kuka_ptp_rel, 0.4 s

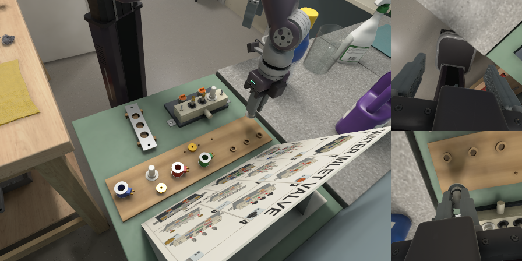R joints 5 53 22 64 0 40 23, 553 -233 92, 1 0 -100, -47 -88 -1, 15. L joints -22 29 14 107 0 29 22, 411 49 186, 0 0 -100, 0 -100 0, 94. Torso joints 837. Base. Camera 580 -714 536, -22 57 -79, 87 49 11

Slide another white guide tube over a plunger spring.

R: PTP_REL {A1 2.30, A2 -17.08, A3 7.32, A4 17.43, A5 0.05, A6 -7.63, A7 -2.36}
R: GRIP(0.2)
L: PTP_REL {A1 0.02, A2 0.09, A3 -0.03, A4 -0.12, A5 0.01, A6 0.09, A7 -0.03}
